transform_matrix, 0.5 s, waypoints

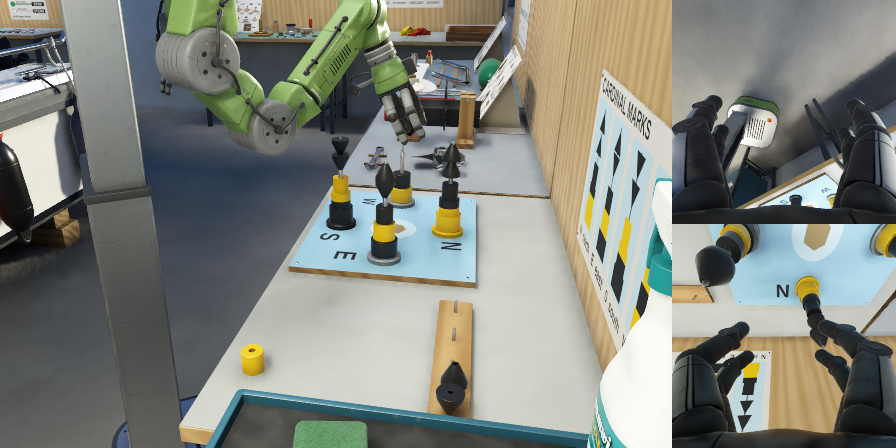R 465 -142 276, 36 -21 -91, 53 85 2, 73, tips 19 -44 147, 18 45 147, -18 44 146, -18 -45 147. L 146 623 257, 0 0 -100, 97 23 0, 126, tips 18 74 147, 18 -74 147, -18 -74 147, -18 74 147. Base. Camera -148 -1217 598, 35 85 -40, 92 -38 -1
right matrix: -0.767 0.529 0.364 0.465 0.486 0.849 -0.209 -0.142 -0.420 0.016 -0.908 0.276; gripper: 0.073; thumb: 0.019 -0.044 0.147; index: 0.018 0.045 0.147; middle: -0.018 0.044 0.146; ring: -0.018 -0.045 0.147
left matrix: -0.230 0.973 0.001 0.146 0.973 0.230 0.000 0.623 0.000 0.001 -1.000 0.257; gripper: 0.126; thumb: 0.018 0.074 0.147; index: 0.018 -0.074 0.147; middle: -0.018 -0.074 0.147; ring: -0.018 0.074 0.147
base: 0.000 0.000 0.000

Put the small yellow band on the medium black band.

right matrix: -0.544 0.800 0.255 0.414 0.726 0.600 -0.336 -0.332 -0.422 0.002 -0.907 0.242; middle: -0.018 0.045 0.146; ring: -0.018 -0.044 0.147
left matrix: -0.230 0.973 0.001 0.146 0.973 0.230 0.001 0.623 0.001 0.001 -1.000 0.257
